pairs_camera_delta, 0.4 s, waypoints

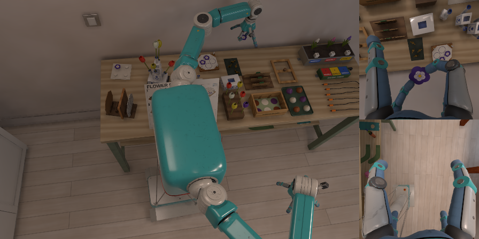R 488 311 1027, 29 38 88, -53 83 -18, 126, tips 0 -80 119, 80 0 119, 0 80 119, -80 0 119. L 376 -483 1455, -5 44 89, -70 62 -35, 34, tips 0 24 111, 91 0 113, 0 -23 111, -91 0 113. Base. Camera 1390, 4 -45 -89

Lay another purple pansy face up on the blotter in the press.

R: position x=-2 y=-1 z=-1 rotation rx=+0.0 ry=+0.1 rz=-0.1 thumb thumb_x=+0 thumb_y=+0 thumb_z=+1 index index_x=+0 index_y=+0 index_z=+0 middle middle_x=+0 middle_y=+1 middle_z=+0 ring ring_x=+0 ring_y=+0 ring_z=+1 | L: position x=-74 y=+23 z=+128 rotation rx=+0.3 ry=-3.1 rz=-6.4 grip=-3 thumb thumb_x=+0 thumb_y=-2 thumb_z=-1 index index_x=+3 index_y=+0 index_z=-3 middle middle_x=+0 middle_y=+2 middle_z=-1 ring ring_x=+0 ring_y=+0 ring_z=+0 | base forward=-1 left=+0 turn_left=+0.0
